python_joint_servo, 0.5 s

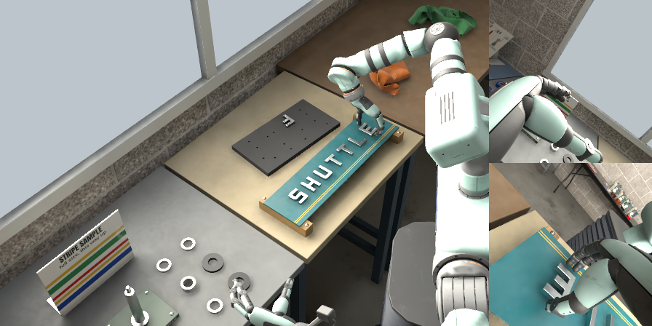R joints 72 106 -87 103 -94 114 -4, 296 -472 59, -1 0 -100, -89 46 1, 55, tips 13 5 104, 18 73 105, 3 73 105. L joints -7 78 46 120 128 -46 77, 435 329 371, 28 -95 -16, -96 -28 -3, 81, tips 13 10 103, 18 -89 104, 3 -89 105. Torso joints 208. Base. Camera 266 885 1292, 22 -66 -72, -97 -24 -7
right.servo_j([1.264, 1.842, -1.517, 1.795, -1.645, 1.998, -0.075])
right.gripper.move(0.055)
right.move_thumb(0.013, 0.005, 0.104)
right.move_index(0.018, 0.073, 0.105)
right.move_middle(0.003, 0.073, 0.105)
left.servo_j([-0.116, 1.355, 0.802, 2.095, 2.231, -0.801, 1.338])
left.gripper.move(0.081)
left.move_thumb(0.013, 0.010, 0.103)
left.move_index(0.018, -0.089, 0.104)
left.move_middle(0.003, -0.089, 0.105)
torso.move(0.208)
base.move(0.000, 0.000, 0.000)

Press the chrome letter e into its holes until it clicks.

right.servo_j([1.258, 1.920, -1.506, 1.916, -1.609, 1.952, -0.011])
right.gripper.move(0.057)
right.move_thumb(0.013, 0.004, 0.104)
right.move_index(0.018, 0.074, 0.105)
right.move_middle(0.003, 0.074, 0.105)
